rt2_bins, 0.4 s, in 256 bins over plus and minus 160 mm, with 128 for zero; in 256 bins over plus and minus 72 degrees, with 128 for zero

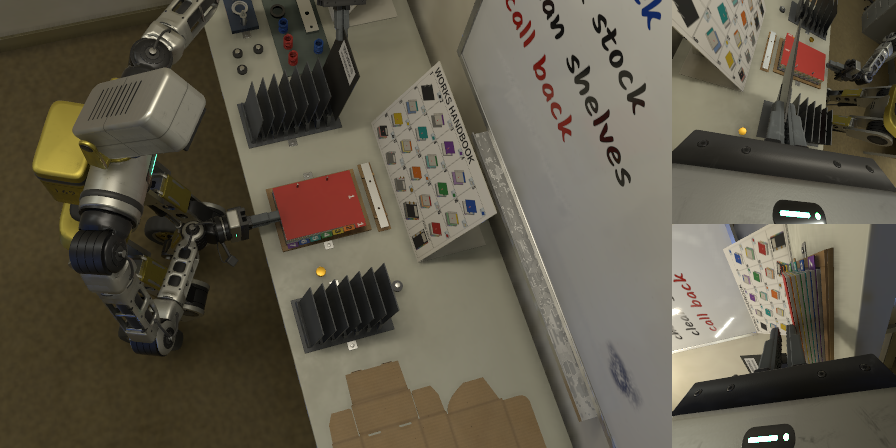R 357 41 63, 91 42 -3, -3 -1 -100, 9. L 453 461 284, 16 -71 -68, -89 -40 21, 3. Base. Camera 501 -643 1916, 1 35 -94, 99 15 6

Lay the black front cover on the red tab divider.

0 127 128 149 142 108 129 227 158 64 139 128 128 128 255 128 128 128
